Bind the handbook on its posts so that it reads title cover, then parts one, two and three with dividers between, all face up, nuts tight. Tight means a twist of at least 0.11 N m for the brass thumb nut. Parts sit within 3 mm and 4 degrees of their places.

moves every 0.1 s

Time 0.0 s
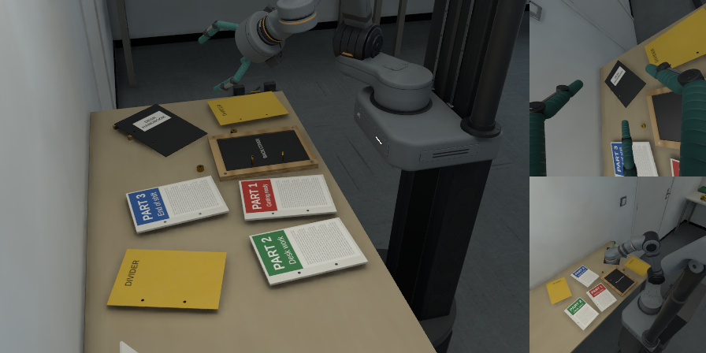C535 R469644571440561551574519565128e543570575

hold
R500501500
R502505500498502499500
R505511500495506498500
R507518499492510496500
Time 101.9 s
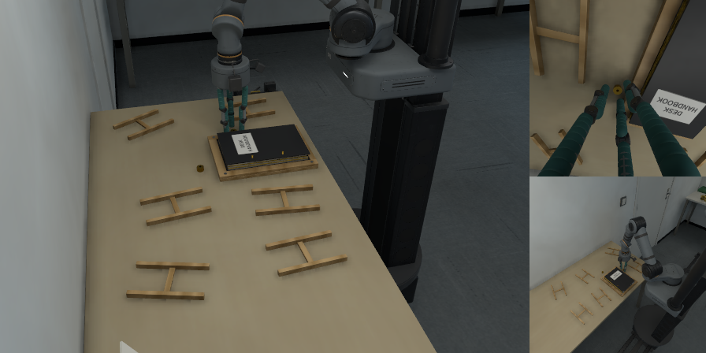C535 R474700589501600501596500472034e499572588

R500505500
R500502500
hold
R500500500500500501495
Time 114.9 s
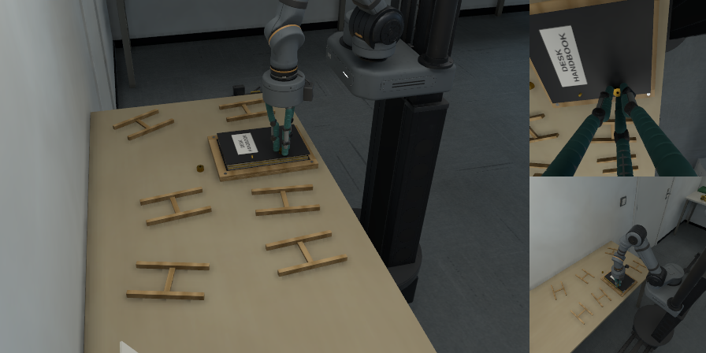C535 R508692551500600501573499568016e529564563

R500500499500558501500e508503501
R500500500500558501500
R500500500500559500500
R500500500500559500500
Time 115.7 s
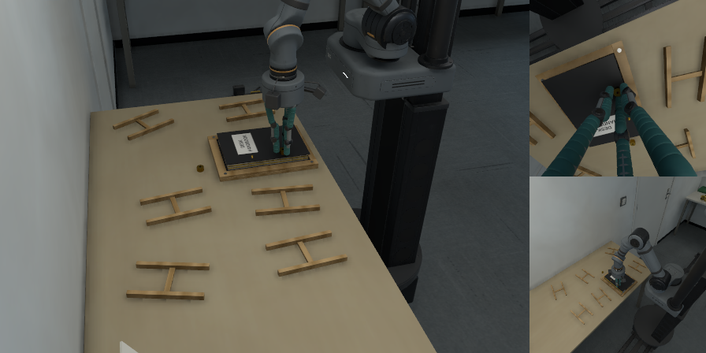C535 R508692551501600500550499413016e533566564

R500500500501558501500
R500500500501559500500
R500500500500559500500
R500500500500559501500
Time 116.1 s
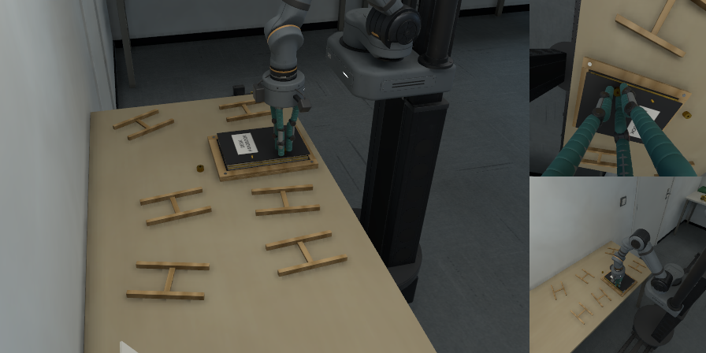C535 R508692551501600500463500407016e535567564

R500500500500558501500
R500500500500558500500
R500500500500559500500
R500500500501559500500e506504501
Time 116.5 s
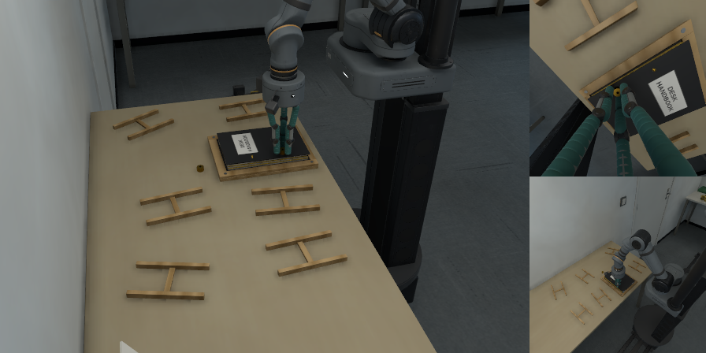C535 R508692551501600500404500471016e536567564

R500500500501559500500
R500500500500558501500
R500500500500558501500
R500500500500551500510
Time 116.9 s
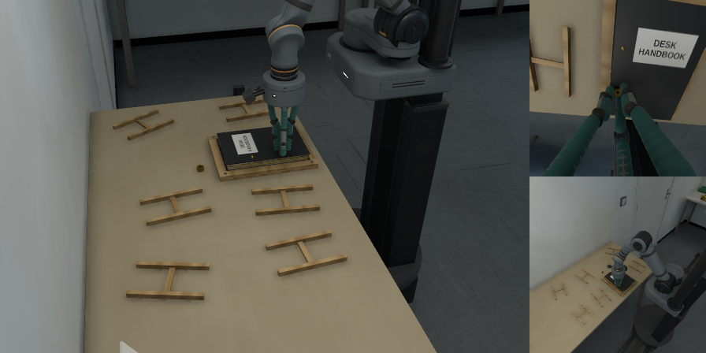C535 R508692551500600500416500555016e538569565

R500500500500509500508
R500500500500465500500
R500500500500445500500
R500500500500443499500
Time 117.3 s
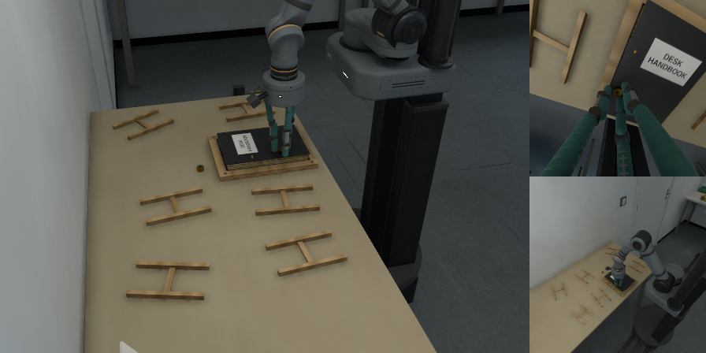C535 R508692551500600500400500509024e537568565

R500500500500442499500e500500500
R500500500500442500500
R501500500500443500500
R500500500499443500500
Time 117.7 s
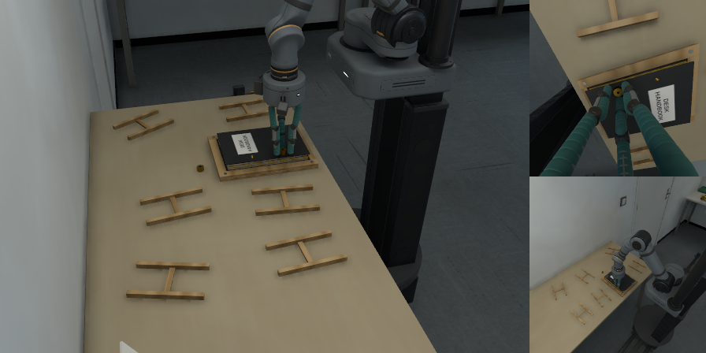C535 R508692551500600500430500429024e536568564

R499500500499443500500
R500500500500443500500
R500500500500442500500
R500500500500442499500
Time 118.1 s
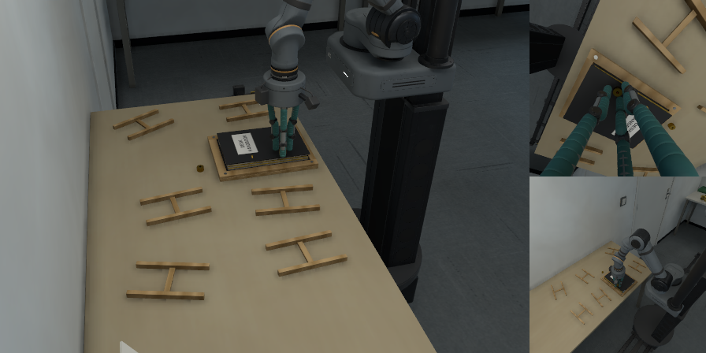C535 R508692551500600500510500401024e535567564

R500500500500443499500
R500500500500443499500
R500500500500443500500e498500499
R500500500499443500500
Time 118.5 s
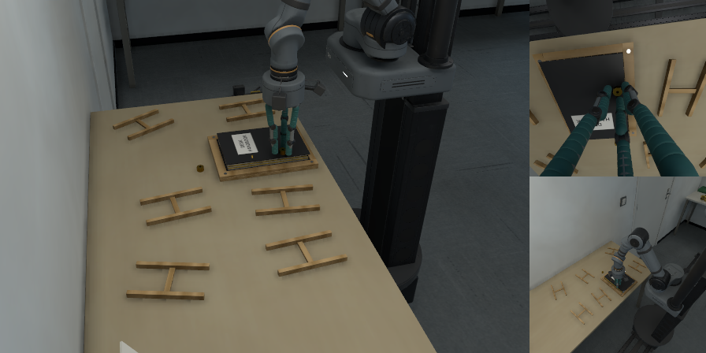C535 R508692551500600500583500445024e533566563

R501500500499443499500
R499500500500442499500
R499501500500442500500
R500500500500443500500e498500499
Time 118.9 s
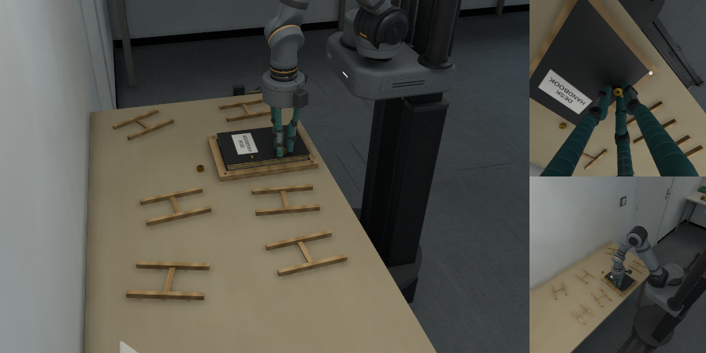C535 R508692551500600500596500529024e531565563

R501500500500443500500
R500500500500442500500
R499500501500443499500
R500500500500443499500
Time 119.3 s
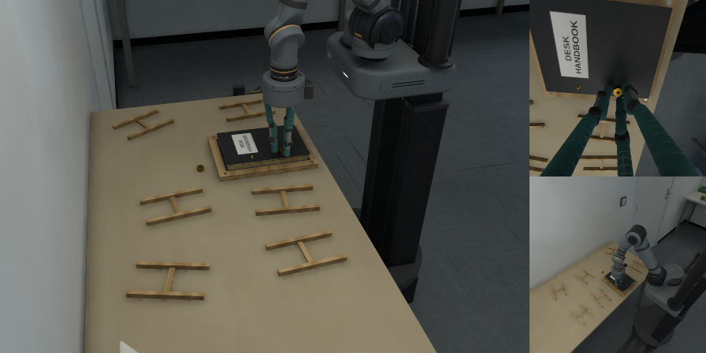C535 R508692551500600501539499592024e529564563

R500500500499442500500
R500500500499446500489e497499501
R500500500500466500500
R501500500500488500500
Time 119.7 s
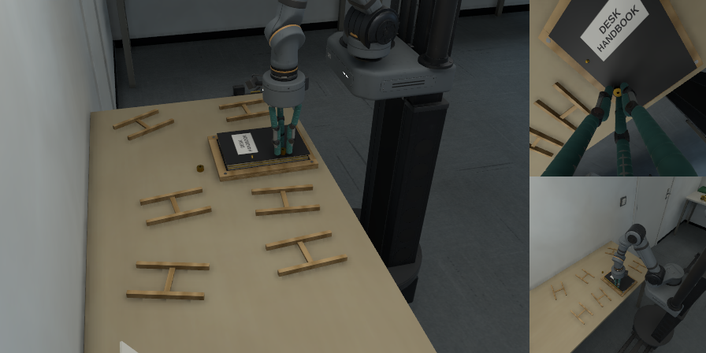C535 R508692551500600500477500597017e527563562

hold
hold
hold
R500500500500500500495
hold
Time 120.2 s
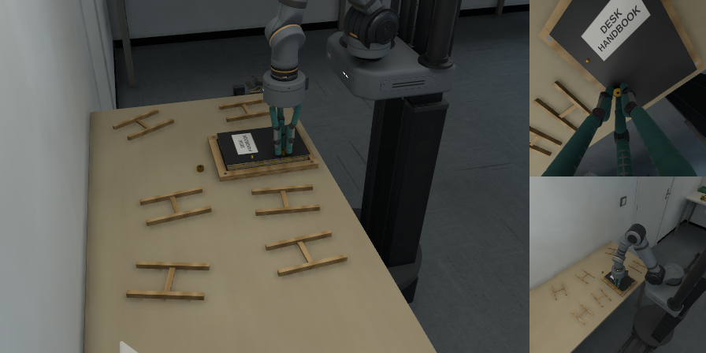C535 R508692551500600500476500597016e527563563

hold
R500500500500525500500
R500500500500550500500
R500500500501558500500
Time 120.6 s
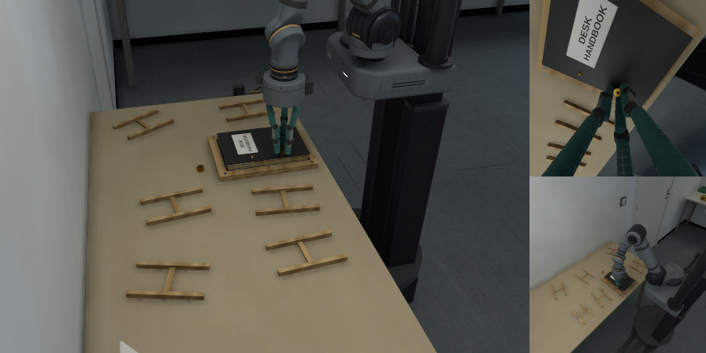C535 R508692551500600500525500597016e528563563

R500500500501558500500
R500500500500558500500
R500500500500558500500
R500500500500559500500
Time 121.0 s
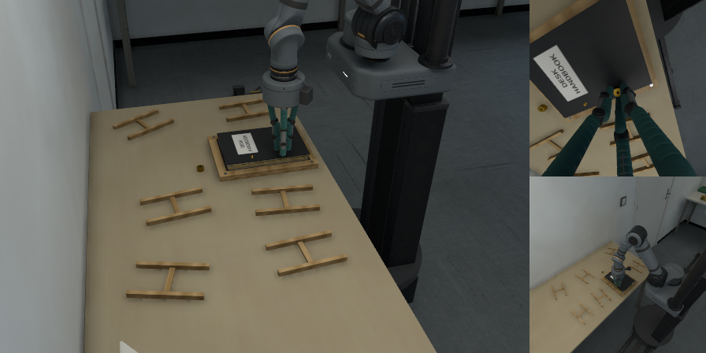C535 R508692551500600501591499542016e530564563

R500500500500559500500e508504502
R500500500500558501500
R500500500500558501500
R500500499500559500500
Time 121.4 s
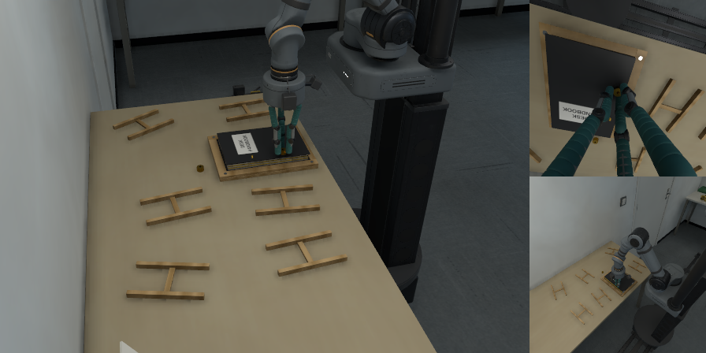C535 R508692551500600500589500455016e533566563

R500500499500559500500
R500500500500558500500
R500500500500559500500
R500500500500558500500
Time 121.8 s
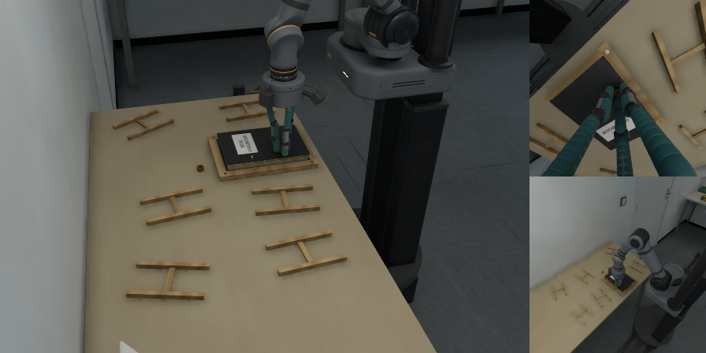C535 R508692551501600500521500402016e533566564

R500500500501559500500
R500500500501559500500e505503501
R500500500500559501500
R500500500500558501500
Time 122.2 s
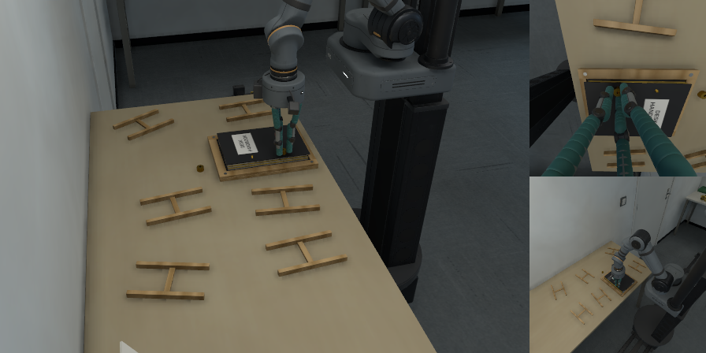C535 R508692551500600500436500423016e535567564

R500500500500558500500
R500500500501559500500
R500500500501558500500
R500500500500558500500e507503503
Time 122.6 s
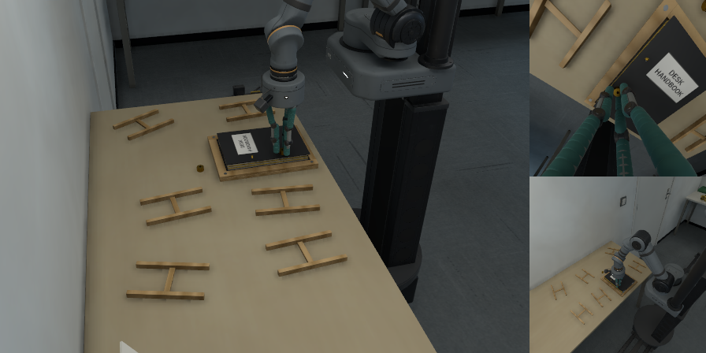C535 R508692551501600500400501501016e536568564

R500500500500559501500
R500500500501558501500
R500500500501550500510
R500500500500509499508
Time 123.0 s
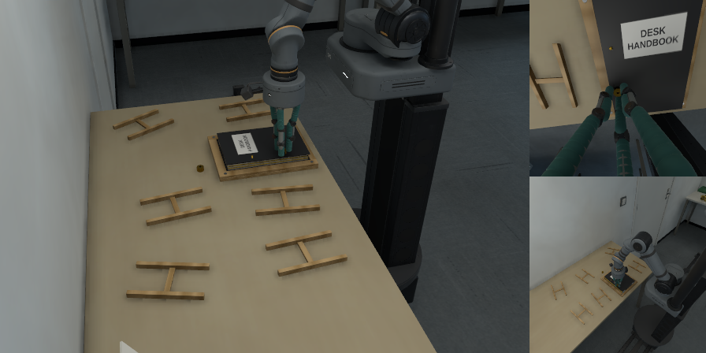C535 R508692551500600500427500569019e538569565

R500500500500465500500
R500500500500445500500
R500500500500442500500
R500500500499441499500
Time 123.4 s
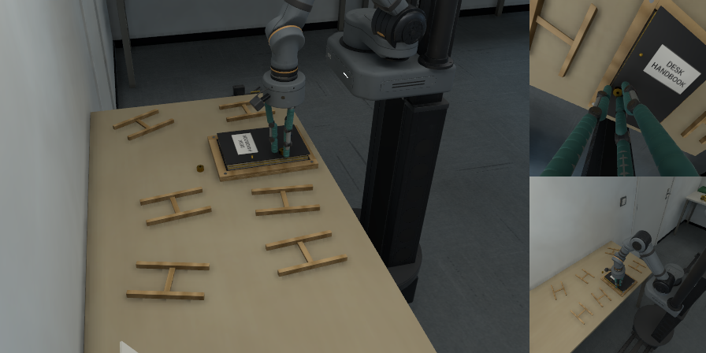C535 R508692551500600500400500495024e537568564

R500500500499441499500e498499501
R499500500500441500500
R501500500500441500500
R500500500500441500500
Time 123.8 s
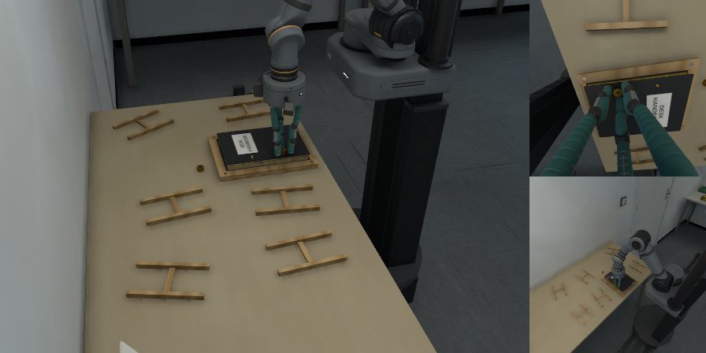C535 R508692551500600500442500418024e536568564

R499500500500442499500
R500500500499442499500
R501500500499442499500e497500500
R500500500500441500500
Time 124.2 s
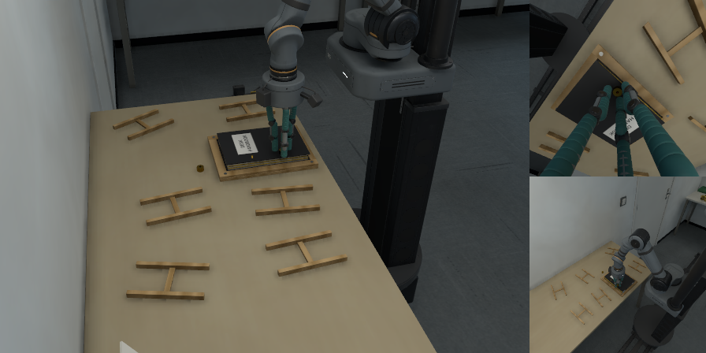C535 R508692551501600500527500404024e534567564

R500500500500441500500
R500500500500441499500
R500500500500442499500
R500500501499442500500
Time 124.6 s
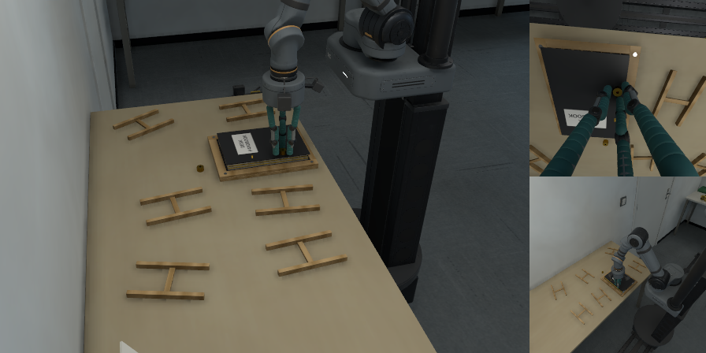C535 R508692551500600501592500461024e532566563

R500500501499441500500e498499501
R500500500500442499500
R500500499500442500500
R500500500500442500500
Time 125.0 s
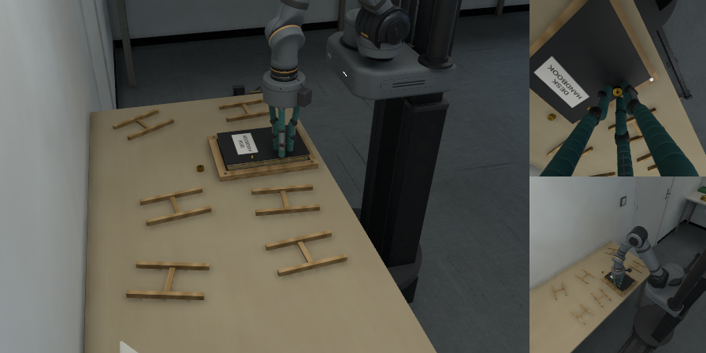C535 R508692551500600500588500547024e531565563

R500500501500441500500
R500500500500441500500
R500500500500442499500
R500500500500441499500e496499500
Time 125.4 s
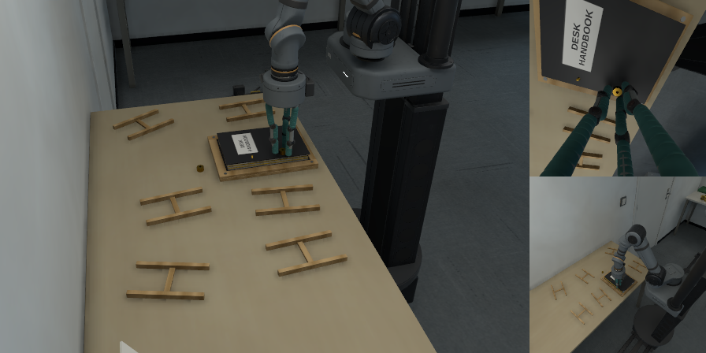C535 R508692551500600501518499598024e528563562

R499500500499446500489
R500500500499466500500
R500500500500487500500
hold
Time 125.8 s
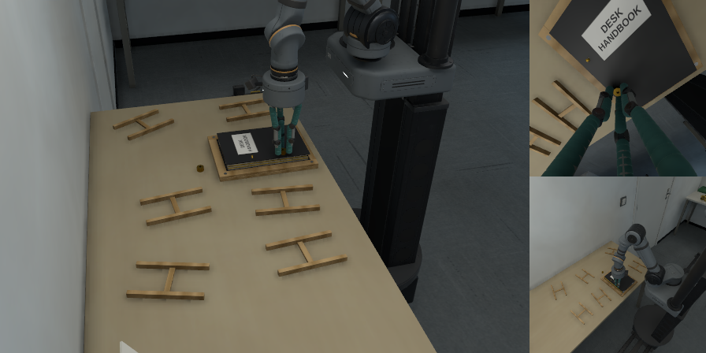C535 R508692551500600500475500597017e527563562

hold
R500500500500526500495
R500500500500550500500
R500500500500558500500
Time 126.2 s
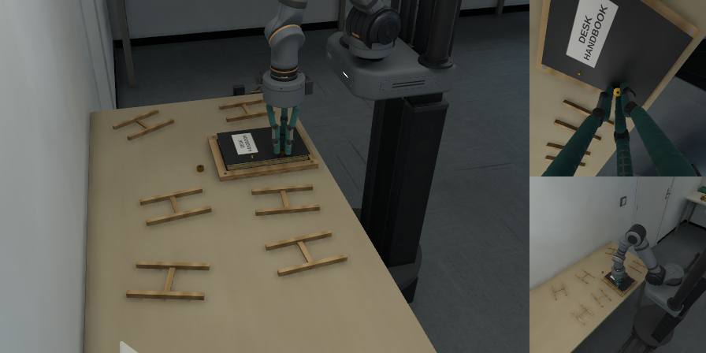C535 R508692551500600500524500597016e528563563

R500500500501558500500
R500500500501558500500
R500500500500559500500e508503502
R500500500500559500500
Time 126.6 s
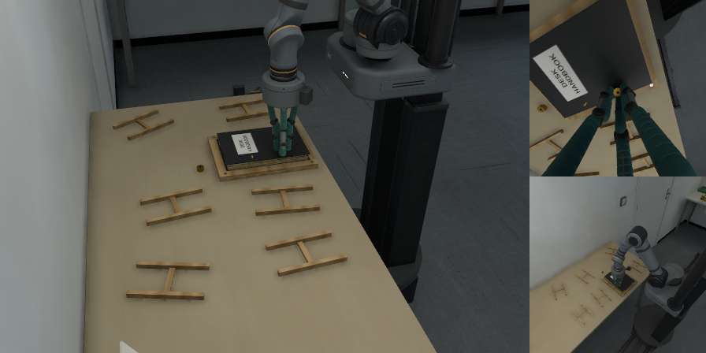C535 R508692551501600500591499542016e530565563

R500501500500558501500
R500501500500559501500
R500501500500559500500
R500501500500558500500
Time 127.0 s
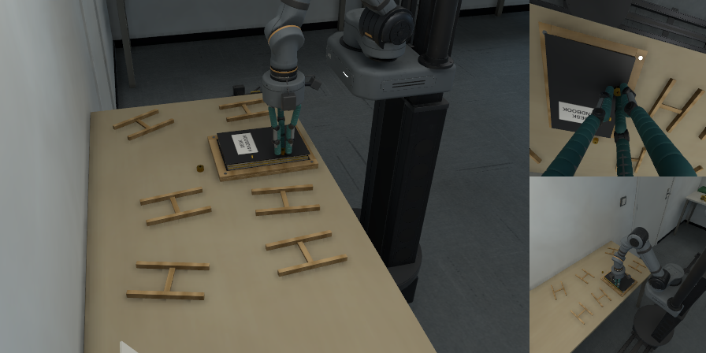C535 R508692551500600500589500455016e532566563

R500501500500559500500
R500501500500558500500
R500501499500558500500e505505501
R500500499500559500500
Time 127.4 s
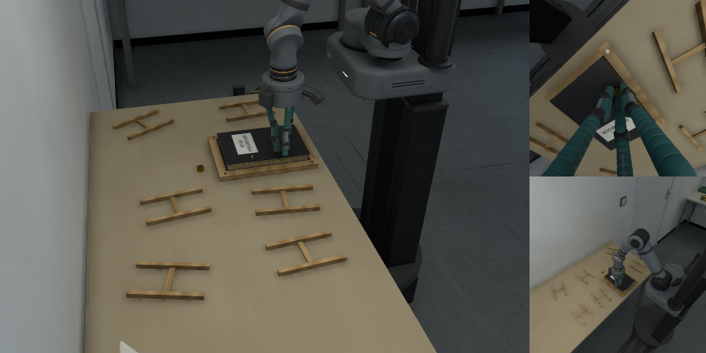C535 R508692551501600500521500402016e534567564

R500500499500559501500
R500500499501559501500
R500500499500558500500
R500500499500559500500
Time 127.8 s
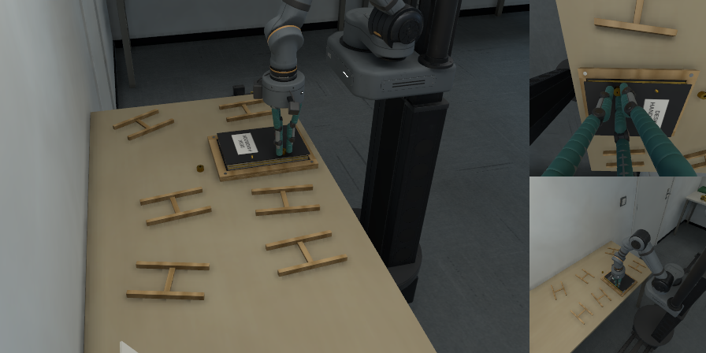C535 R508692551501600500437500422016e535567564

R500500500500559501500
R500500500500559501500
R500500500500558500500e504503502
R500500500501558500500
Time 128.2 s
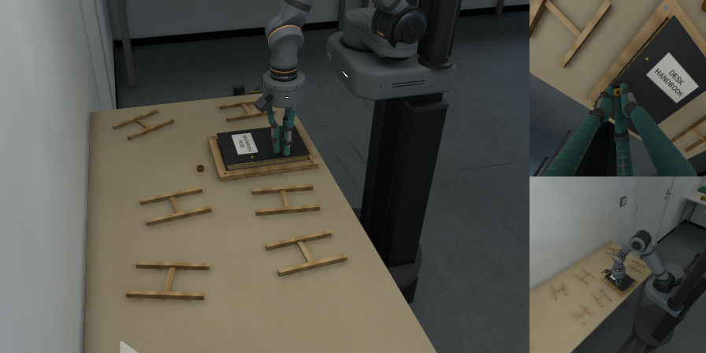C535 R508692551501600500400501501016e536568565

R500500500501559500500
R500500500500558500500
R500500500500550500510
R500500500500509500508
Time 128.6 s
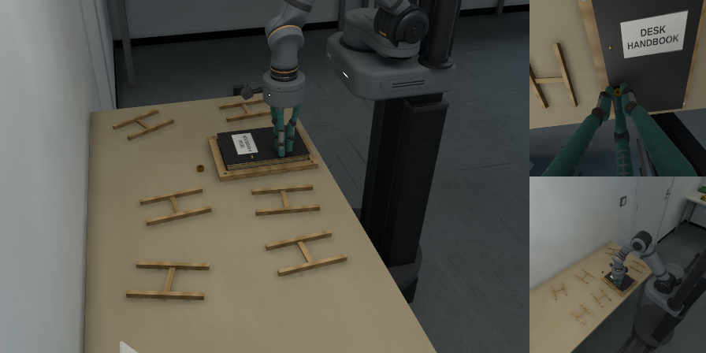C535 R508692551500600500427500568020e537569565

R499500500500465500500e501502500
R499500500500445500500
R501500500500441500500
R500500500500441500500
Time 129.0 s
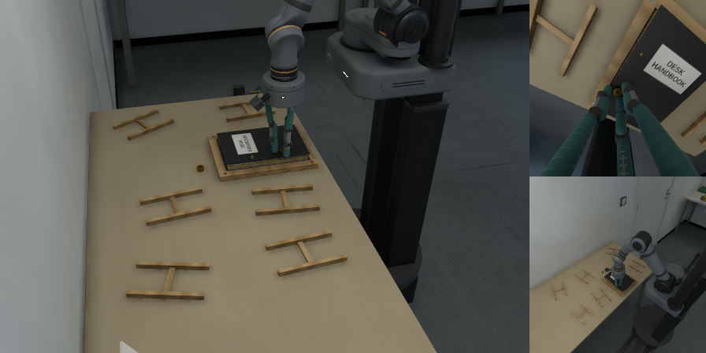C535 R508692551500600500400500494024e537569565

R500500500500441500500
R500500500499442499500
R500500500499442499500
R500500500500441500500
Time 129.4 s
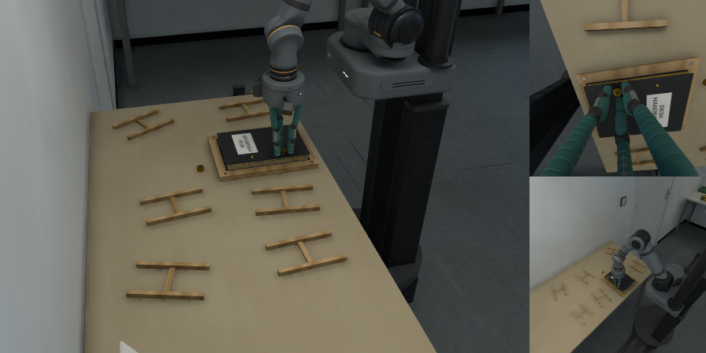C535 R508692551500600500442500419024e535567564

R500501500500441500500e499500499
R500500500499442500500
R500500500499442499500
R500500500500441499500
